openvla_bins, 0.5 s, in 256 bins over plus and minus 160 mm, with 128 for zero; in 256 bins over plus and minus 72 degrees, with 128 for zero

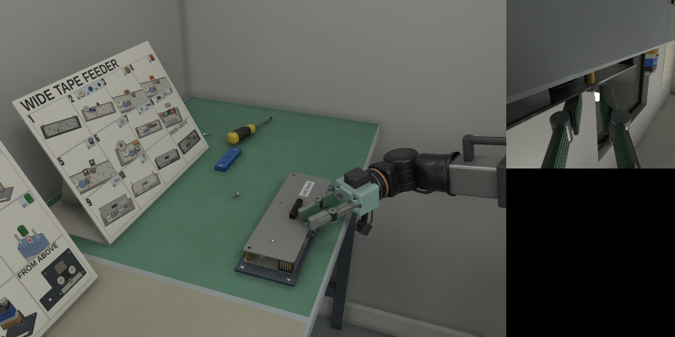R 107 89 864, -85 38 -35, 50 42 -76, 19. Base. Camera 561, 0 -87 -50

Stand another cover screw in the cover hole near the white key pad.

119 93 127 130 131 126 50 128 128 128
